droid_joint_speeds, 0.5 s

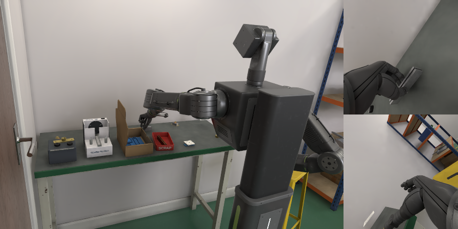R joints -57 15 -7 128 63 43 35, 289 -262 89, 96 28 5, 28 -96 4, 81, tips 13 -10 103, 18 89 104, 3 90 105, -11 90 102, -24 88 86. L joints 79 20 -108 53 49 -54 56, 693 224 23, -3 33 -94, -100 -9 0, 8, tips 13 -29 104, 20 -50 105, 5 -50 105, -9 -34 54, -18 -33 49. Torso joints 717. Base. Camera -689 703 653, 85 -41 -34, -41 -91 8

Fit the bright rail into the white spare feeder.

[0.00, 0.00, 0.00, 0.00, 0.00, 0.00, 0.00, 0.00, 0.000, 0.000, 0.000, 0.000, 0.000, 0.000, 0.000, 0.000, 0.000, 0.000, 0.000, 0.000, 0.000, 0.000, 0.000, 0.20, 0.10, -0.02, 0.23, 0.10, -0.15, -0.03, 1.00, 0.000, 0.000, 0.000, 0.000, 0.000, 0.000, 0.001, 0.002, 0.000, 0.000, 0.000, -0.003, 0.000, -0.001, -0.004, 0.000, 0.000, 0.000, 0.000]
